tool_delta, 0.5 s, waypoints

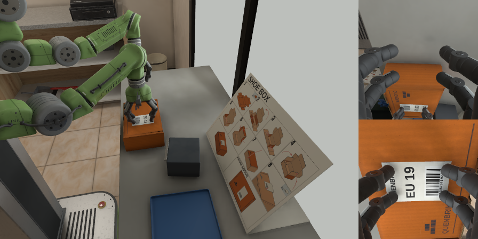R -160 570 719, -1 100 0, -98 -1 -17, 54, tips 19 -35 147, 18 35 146, -18 35 146, -18 -35 146. L -200 542 975, 6 95 -30, 98 0 19, 48, tips 18 32 147, 18 -32 147, -18 -32 147, -18 32 146. Base. Camera 658, -1 63 78, 100 2 0

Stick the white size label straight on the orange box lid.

R516500506500500500501t499500500i500500500m500500500r500499500 L500500500t500499500i500500500m500500500r500500500 B500500500
